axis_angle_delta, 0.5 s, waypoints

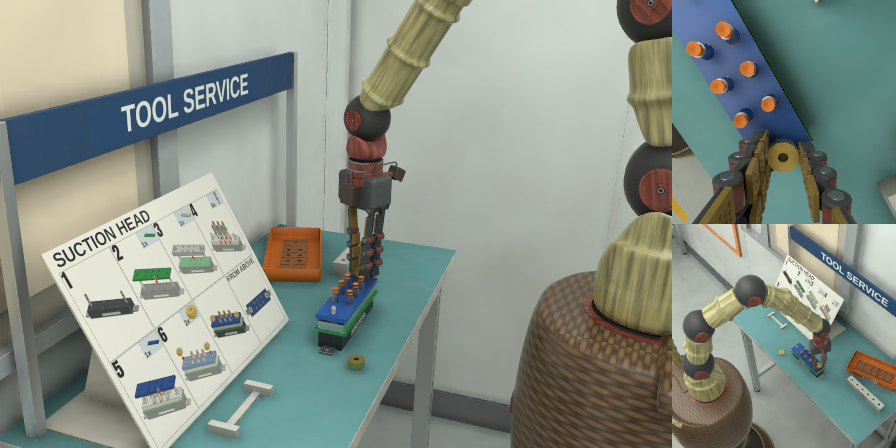R 532 -136 88, 0 0 -100, 93 -36 -1, 25. Base. Camera 45 985 605, 41 -85 -34, -90 -44 3

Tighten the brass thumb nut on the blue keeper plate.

position: 0.0 0.0 0.0; rotation: -0.01 0.01 -1.00 69.9; gripper: 2.1
base: 0.0 0.0 0.0
